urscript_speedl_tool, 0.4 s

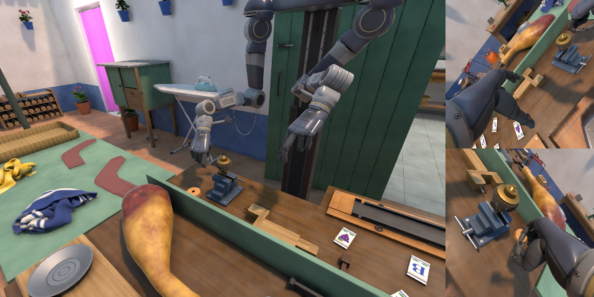R -90 459 729, 0 100 -1, -18 -1 -98, 5, tips 18 33 106, 19 60 108, 6 45 62, -10 43 56, -22 42 51. L 218 321 568, 0 100 0, 84 0 55, 96, tips 15 12 123, 24 -105 124, 6 -106 125, -10 -40 66, -21 -39 59. Base. Camera 555, -2 46 89, 100 4 0

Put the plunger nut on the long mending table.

speedl(in_tool([-0.038, -0.095, 0.142, 0.00, 0.00, 0.53]), a=5) # right
rq_move(255) # right
set_thumb([0.000, 0.000, 0.000]) # right
set_index([0.000, 0.000, 0.000]) # right
set_middle([0.000, 0.000, 0.000]) # right
set_ring([0.000, 0.000, 0.000]) # right
set_little([0.000, 0.000, 0.000]) # right
speedl(in_tool([0.000, -0.001, 0.000, 0.00, 0.00, 0.00]), a=5) # left
rq_move(0) # left
set_thumb([0.000, 0.000, 0.000]) # left
set_index([0.000, 0.000, 0.000]) # left
set_middle([0.000, 0.000, 0.000]) # left
set_ring([0.000, 0.000, 0.000]) # left
set_little([0.000, 0.000, 0.000]) # left
set_base([0.000, 0.000, 0.000])
